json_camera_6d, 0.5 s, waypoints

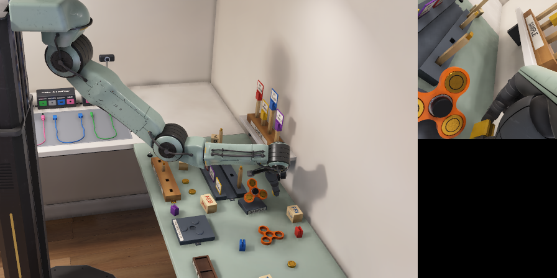R 235 175 1914, 20 81 55, -7 -55 84, 6, tips 20 38 148, 21 75 150, 8 53 76, -13 51 68. Base. Camera 1945, 6 -86 -50
{"arm": {"position": [0.235, 0.175, 1.914], "rotation": [-0.978, 0.202, 0.052, -0.068, -0.545, 0.836], "gripper": 0.006, "thumb": [0.020, 0.038, 0.148], "index": [0.021, 0.075, 0.150], "middle": [0.008, 0.053, 0.076], "ring": [-0.013, 0.051, 0.068]}, "base": [0.000, 0.000, 0.000]}

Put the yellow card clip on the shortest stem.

{"arm": {"position": [0.198, 0.079, 1.872], "rotation": [-0.977, 0.213, 0.026, -0.097, -0.546, 0.832], "gripper": 0.000, "thumb": [0.022, 0.063, 0.140], "index": [0.025, 0.051, 0.141], "middle": [0.008, 0.054, 0.076], "ring": [-0.013, 0.051, 0.068]}, "base": [0.000, 0.000, 0.000]}
